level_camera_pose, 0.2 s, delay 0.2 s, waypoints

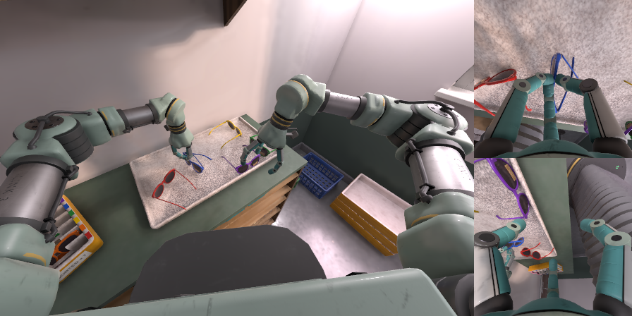R 73 420 351, -32 94 -13, -10 -17 -98, 96, tips 0 -56 147, 48 28 147, -49 28 146. L -220 524 459, -2 100 -3, 19 3 98, 3, tips 0 11 146, 8 -1 145, 1 -8 142. Base. Camera 597, 0 76 65, 100 0 0
R518605338468594487490483402096t500500500i500500500m500500500 L445631365498600497519503598003t500500500i500500500m500500500 B500500500

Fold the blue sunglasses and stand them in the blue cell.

R518605338468594487490483402097 L445633365498600497519503598000t500497499i495502498m502503499
